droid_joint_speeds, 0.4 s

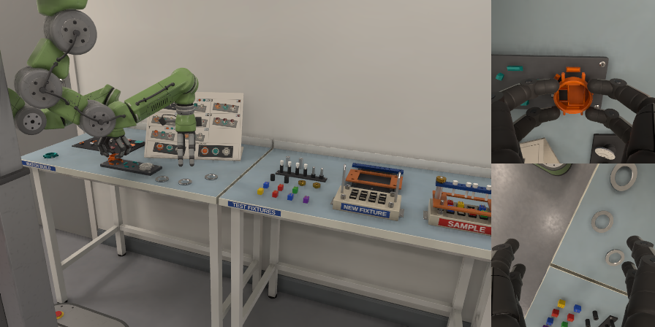R joints 30 -36 76 71 123 145 65, 373 -368 134, 0 0 -100, 89 46 0, 126, tips 18 -74 147, 18 74 147, -18 74 147, -18 -74 147. L joints -23 4 22 78 132 132 64, 469 33 35, -1 0 -100, 0 100 0, 29, tips 19 22 130, 18 -23 130, -18 -23 130, -18 23 130. Torso joints 765. Base. Camera -781 -1063 612, 86 36 -36, 39 -92 1

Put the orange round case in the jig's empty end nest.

[0.00, 0.01, 0.00, -0.01, 0.00, 0.00, 0.00, 0.00, 0.000, 0.000, 0.000, 0.000, 0.000, 0.000, 0.000, 0.000, 0.000, 0.000, 0.000, 0.000, 0.00, 0.02, -0.02, -0.02, 0.02, -0.03, 0.03, 0.89, 0.000, 0.000, 0.000, 0.000, 0.000, 0.000, 0.000, 0.000, 0.000, 0.000, 0.000, 0.000, 0.000, 0.000, 0.000, 0.000]
